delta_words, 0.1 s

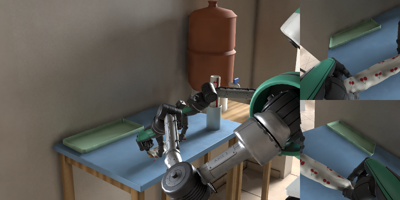R 98 606 1391, -13 98 -17, -81 -1 58, 6, tips 14 29 125, 16 56 127, 7 44 67, -9 41 60, -21 40 54. L 5 605 1254, 13 97 19, 82 0 -58, 22, tips 16 -19 125, 15 -68 126, 7 -44 64, -10 -42 57, -22 -41 53. Base. Camera 665, 0 31 95, 100 1 0

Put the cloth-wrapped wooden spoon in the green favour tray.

R left 1 up 28 away 17 tipaway 1 cw 6 tipleft 1 close 6t502510498i501490497m500500500r500500500l500500500 L left 13 up 28 away 27 tipaway 1 cw 6 tipleft 1 close 16t500488498i502512497m500500500r500500500l500500500
